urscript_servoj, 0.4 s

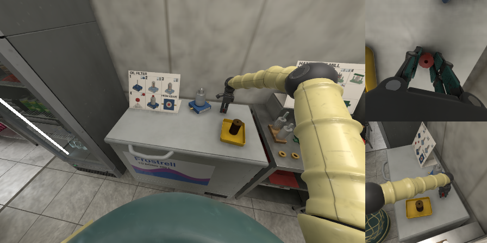R joints 107 8 32 58 -39 -60 -60, 968 -116 22, -1 -1 -100, 100 -8 -1, 31. Torso joints 664. Camera 130 19 656, 69 17 -70, 24 -97 0
servoj([1.8686, 0.1432, 0.5597, 1.0076, -0.6876, -1.0432, -1.0439])
rq_move(185)
set_torso([0.664])

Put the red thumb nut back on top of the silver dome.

servoj([1.9263, 0.1480, 0.5785, 1.0226, -0.6827, -1.0970, -1.1228])
rq_move(208)
